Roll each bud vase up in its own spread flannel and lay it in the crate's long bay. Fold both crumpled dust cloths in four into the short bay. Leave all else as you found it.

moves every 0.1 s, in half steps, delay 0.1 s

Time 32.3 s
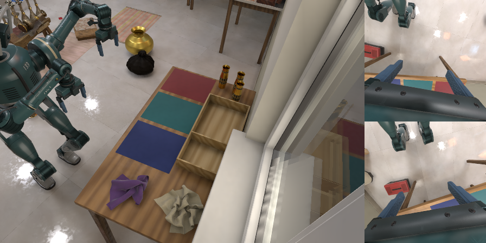C549 R382724470500600500551499586110e336702419 L409705557500600501551499586110e361675610

hold
R500496500 L500496500
R500484500e500484500 L500484500e500484500
R500470500e500470500 L500470500e500470500
R500456500e500458500 L500458500e500458500
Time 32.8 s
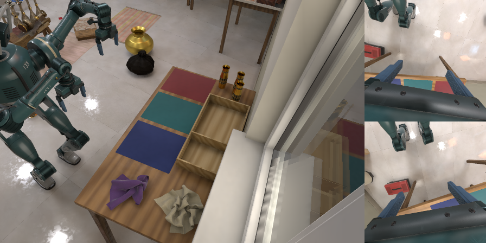C549 R382720470500600500551499586110e336698419 L409702557500600501551499586110e361672609

R500448500e499452502 L500448500e499452498
R500450500e499452502 L500448500e499452498
R500456500e500458500 L500456500e500456500
R500458500e500458500 L500458500e500458500
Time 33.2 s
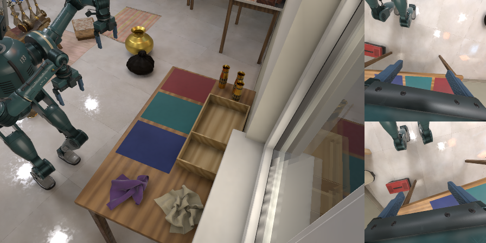C549 R382711470500600500551499586110e336691420 L409692557501600501551499586110e361664609

R499460502e500458500 L500460500e500458500
R500458500e500458500 L500458500e500458500
R500458500e500458500 L500458500e500458500
R500460500e500460500 L500460500e500460500
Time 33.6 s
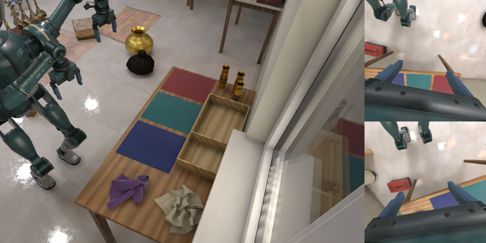C549 R382701470500600500551499586110e336679420 L409682557501600501551499586110e361652609

R500462500e500460500 L500462500e500460500
R500468500e501464498 L500468500e501464502
R500480500e499474496 L500480500e503474505
hold
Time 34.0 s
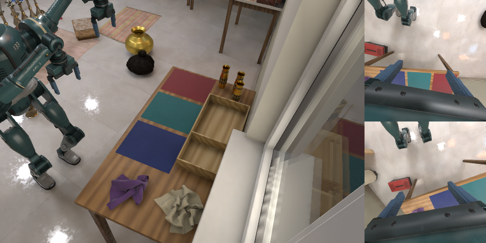C549 R382694471500600500551499586110e336673420 L409676557500600501551499586110e361646609

hold
hold
hold
hold
hold
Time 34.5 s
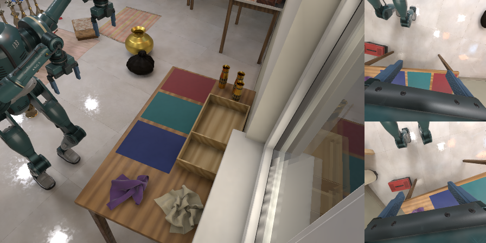C549 R382694470500600500551499586110e336672419 L409675557501600501551499586110e361645610

B502502501
B504505502
B507509502
B509512503
B511514504
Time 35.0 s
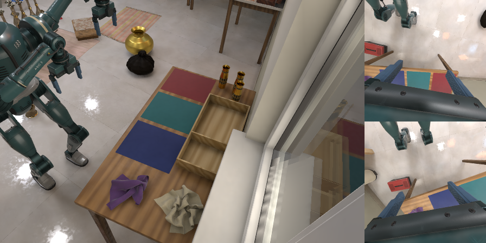C549 R384694472500600500550499586110e339672420 L411675558501600501551499586110e363645611

B513516505
B515519505
B517522506
B519525507
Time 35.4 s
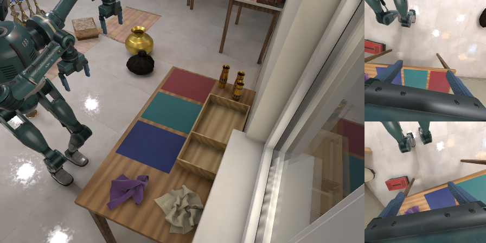C549 R393694476500600501549499587110e348672424 L418675563501600501550499587110e370645615

B521527508
B522529508
B524531509
B525533509
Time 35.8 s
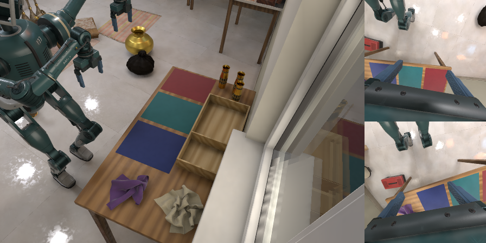C549 R409694485500600501547499588110e368672433 L432675573501600501548499588110e384645624

B527534510
B528536510
B529537511
B530539511
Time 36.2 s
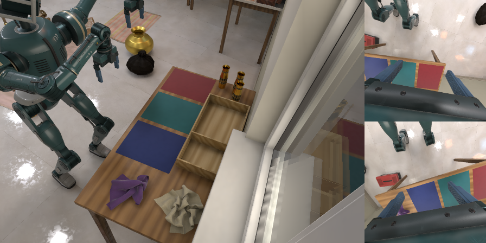C549 R427694496500600501544499590110e388672443 L448675584500600501545499589110e398645634

B531540511
B531540511
B531540511
B531540512
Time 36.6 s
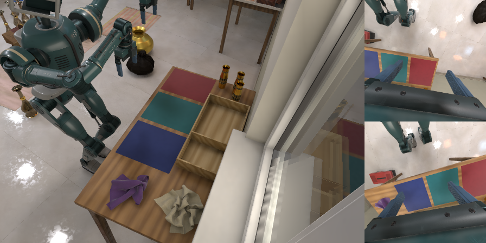C549 R448694509500600500541499591110e411672454 L465675597500600501542499591110e414645646

B531540512
B531541511
B531541511
B530539511
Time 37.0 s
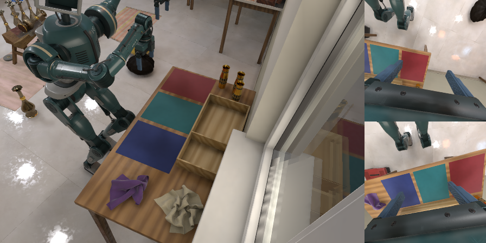C549 R468694522500600501538499592110e433672467 L483675612500600501539499592110e430645659

B529538511
B529537511
B528536510
B527535510
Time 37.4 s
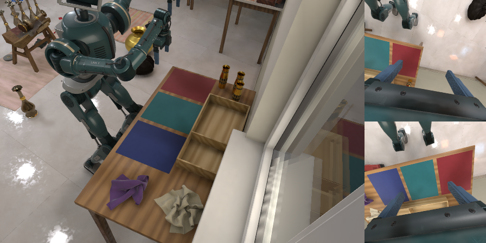C549 R485694534500600500535499594110e448672476 L497675624500600501536499593110e440645668

B526533509
B524531509
B522529508
B521528508
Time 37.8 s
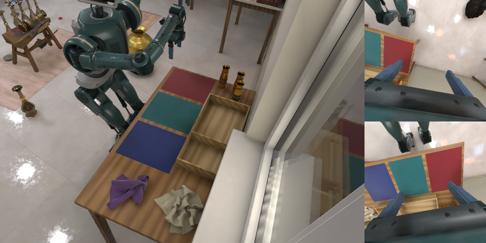C549 R503694548500600500532499595110e470672490 L512675638500600501533499594110e455645681

B520525507
B518522507
B516519506
B513517505
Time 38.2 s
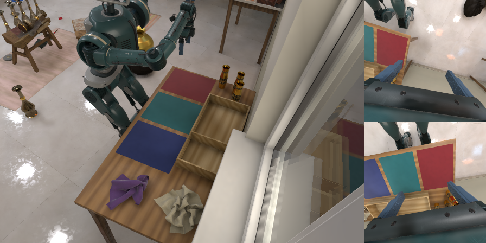C549 R514694557500600500530500595110e482672498 L521675648500600501531499595110e464645689

B511515504
B509512503
B507508502
B504505501
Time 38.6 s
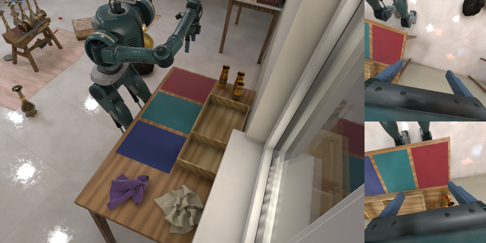C549 R520694563500600500529500596110e488672503 L527675653500600501530499595110e468645693

hold
hold
hold
hold
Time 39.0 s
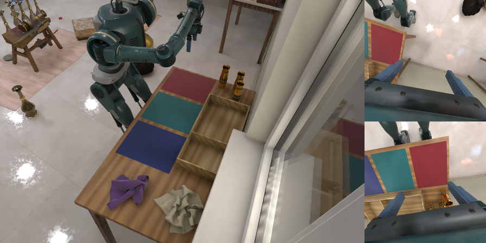C549 R521694563500600500529499596110e489672503 L527675654500600501530499595110e468645694

L500500500
hold
hold
R499504496500496500460
R500508492500492500460e495492486
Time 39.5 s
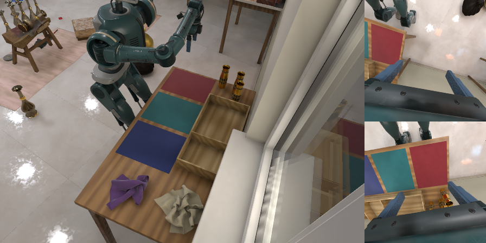C549 R521694563500600500528499596110e489672503 L527675654500600501530499595110e468645694

R500516484500484500460e492490475
R501522475500476500500e490488468
R500528471500472500500e489494464
R500530469500470500460e487492463
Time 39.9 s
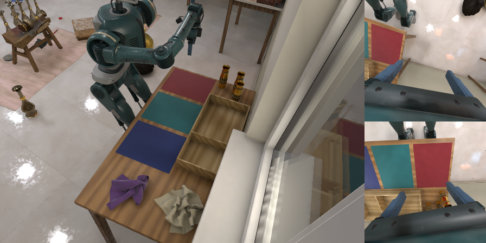C549 R521699558500600500513500599094e486670496 L527675654500600501530499595110e468645694

R500532469500468500460e485492463
R503530468500468500460e485492465
R501530467500468500460e486496467
R501532467500468500500e488510468
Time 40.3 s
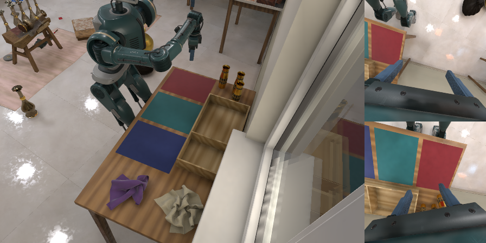C549 R522705552501600500489500599058e483668489 L527675654500600501530499595110e468645694

R501534467499466502500e489520470
R501534467499468502500e489520472
R501532467500468500500
R501532467500468500500
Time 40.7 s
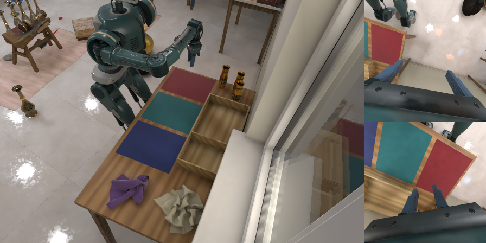C549 R522712545500600500468500595036e482672484 L527675654500600501530499595110e468645694

R501532467500466500500
R501532467500466500500
R499532466500468500500
R501532467500468500500
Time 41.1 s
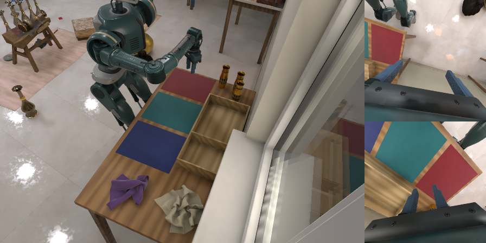C549 R522720537500600500443500582036e478677477 L527675654500600501530499595110e468645694

R501534467500466500500
R501532465500468500500
R501532467500468500500
R501532467500468500500
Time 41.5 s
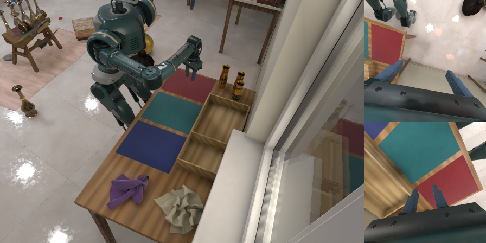C549 R522727530500600501425500566036e475682472 L527675654500600501530499595110e468645694

R500532469498468499500
R500530469498468499500
R500530469499470502500
R501526473499474502500
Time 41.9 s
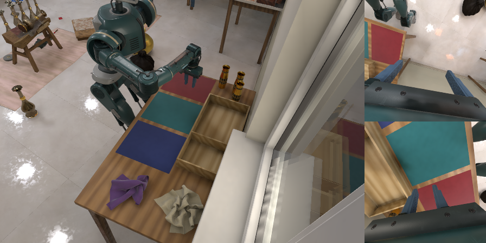C549 R522733523500600500411500546036e471685468 L527675654500600501530499595110e468645694

R501518482500482500500
R499510489500490500500
R500506494500496500500
hold
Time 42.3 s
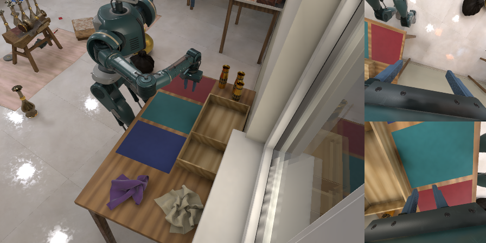C549 R522736521500600500407500538036e470686466 L527675654500600501530499595110e468645694

R500500500
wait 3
L502502501
L503508505500498500500
L507520514500492500500
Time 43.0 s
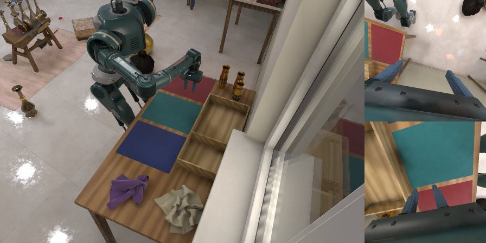C549 R522736521500600500407500538036e470686466 L527676654500600501530499595110e468645694

L511534522501488498500
L517550529502484499500
L520566534504480499500
L522582535504476499500e511560522
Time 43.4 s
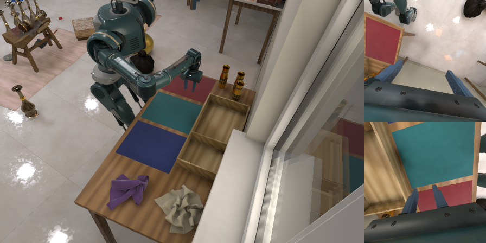C549 R522736521500600500407500538036e470686466 L530684659501600502520498598110e469652697

L523596531505476497500e513572522
L526610526505476497500e516580519
L529620514505478495500e521592514
L532624498506482491500e525596507
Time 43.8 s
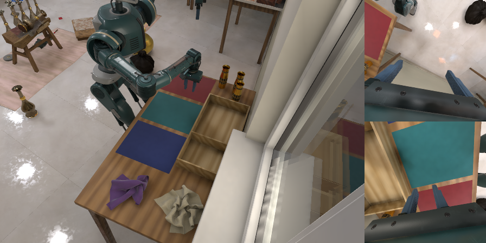C549 R522736521500600500407500538036e470686466 L535703665502600505504495600110e471665701

L539628479506488487500e528600497
L546626461505494481500e532602488
L553618444505500474500e532600480
L557600426504506470500e535594470
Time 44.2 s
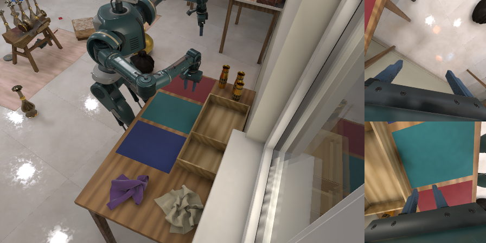C549 R522736521500600500407500538036e470686466 L545733661512599510493491599110e479692699

L557586412501510465500e533588463
L558568400498516462500e529580460
L553552388496520460500e529576454
L548534376495522459500e526572449
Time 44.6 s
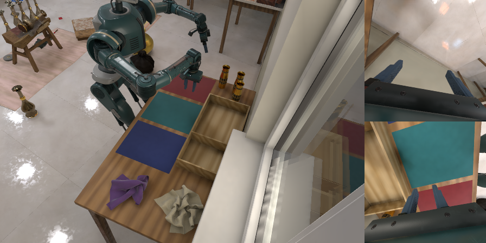C549 R522736521500600500407500538036e470687466 L557751642537592508500491600110e487710690

L538520367491524458500e523566446
L528504365489524458500e521558446
L518492364488524459500e519552447
L508482372487524463500e516544448
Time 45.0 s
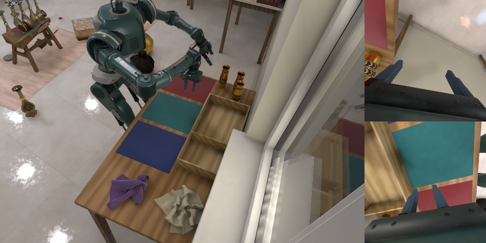C549 R522736521500600500407500538036e470686466 L564754613563577494515495599110e491723678

L500474378486524467500e514540450
L494470393487522472500e510532455
L490470406488518474500e509526461
L487472424491514479500e507520467
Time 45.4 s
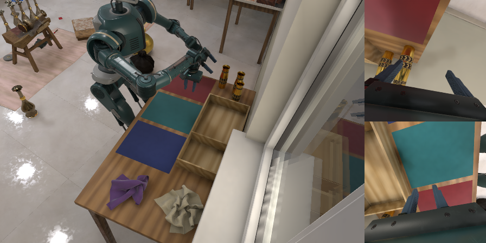C549 R522736521500600500407500538036e470686466 L565750591575562478529499596110e494729670

L489476443494512484500e505514474
L490482460495508488500e502508484
L495492480e502504492
L498498493498502499500e501502498
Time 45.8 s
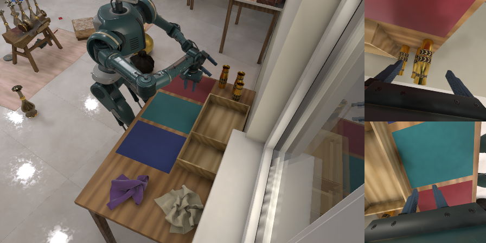C549 R522736521500600500407500538036e470686466 L562745578580551469537499593110e495733664

hold
hold
L504504501500500500470
L511506499
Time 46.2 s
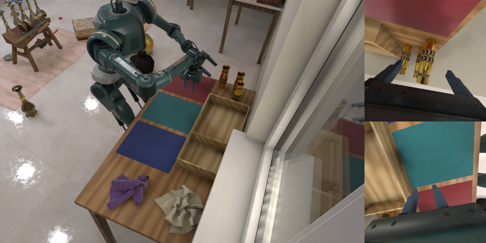C549 R522736521500600500407500538036e470686466 L562745577580550467538500593110e495733664

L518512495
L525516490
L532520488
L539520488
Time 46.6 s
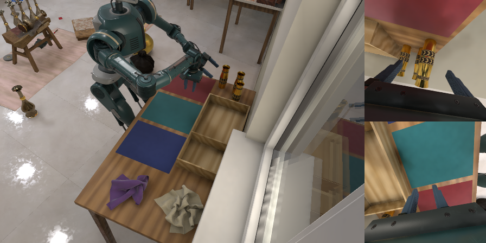C549 R522736521500600500407500538036e470686466 L567748575580550467538500593108e496734661

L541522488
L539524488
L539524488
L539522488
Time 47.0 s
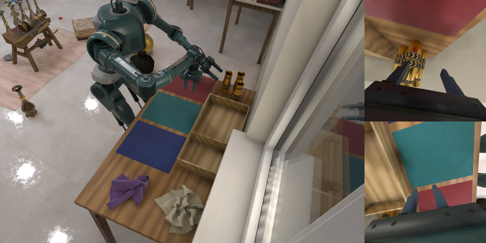C549 R522736521500600500407500538036e470686466 L575753573580550468537500593080e498735656

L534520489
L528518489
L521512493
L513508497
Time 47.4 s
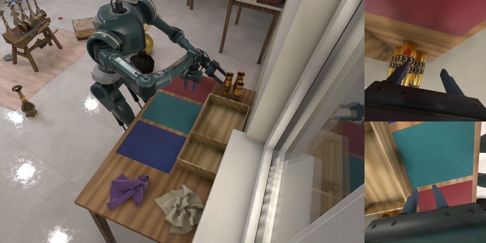C549 R522736521500600500407500538036e470686466 L582757571580550467537500593080e500735652

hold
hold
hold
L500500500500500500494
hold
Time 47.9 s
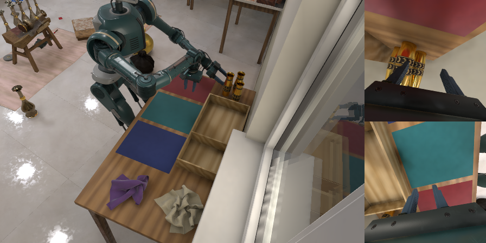C549 R522736521500600500407500538036e470686466 L583757571580550467537500593080e500735651

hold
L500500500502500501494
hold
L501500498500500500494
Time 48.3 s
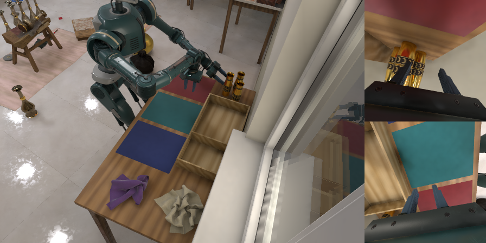C549 R522736521500600500407500538036e470686466 L583757571580550468537500593068e500735651

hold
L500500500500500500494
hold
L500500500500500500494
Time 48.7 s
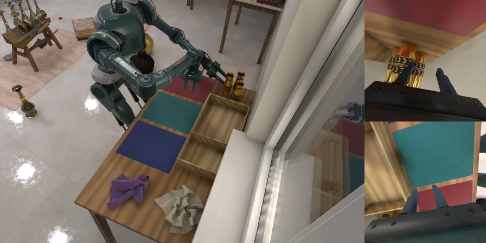C549 R522736521500600500407500538036e470686466 L584757570580550468537500593056e500735651

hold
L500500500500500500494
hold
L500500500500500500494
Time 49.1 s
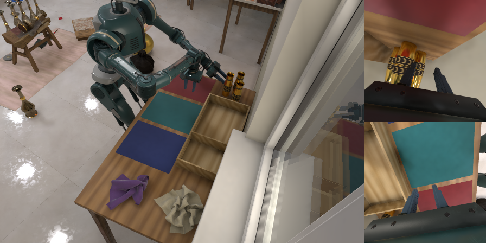C549 R522736521500600500407500538036e470686466 L584757570580550468537500593044e500735651

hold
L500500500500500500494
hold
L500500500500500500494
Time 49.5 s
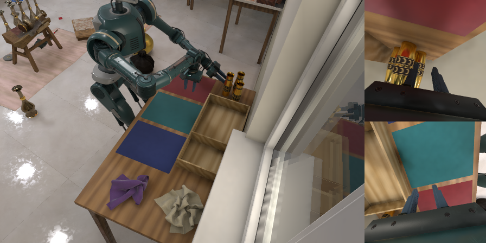C549 R522736521500600500407500538036e470686466 L584757570580550468537500593032e500735651

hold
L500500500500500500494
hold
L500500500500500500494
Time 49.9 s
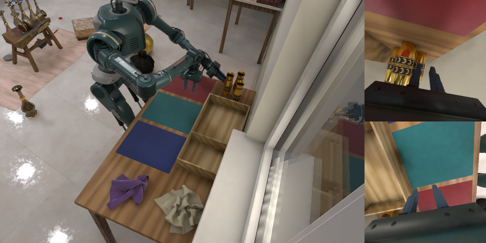C549 R522736521500600500407500538036e470686466 L584757570580550468537500593020e500735651

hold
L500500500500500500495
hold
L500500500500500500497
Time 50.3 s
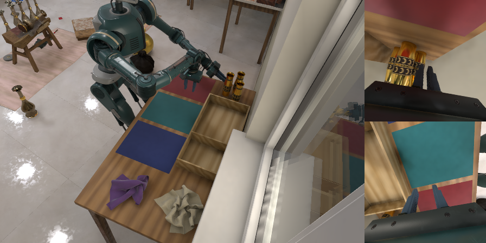C549 R522736521500600500407500538036e470686466 L584757570580550468537500593008e500735651

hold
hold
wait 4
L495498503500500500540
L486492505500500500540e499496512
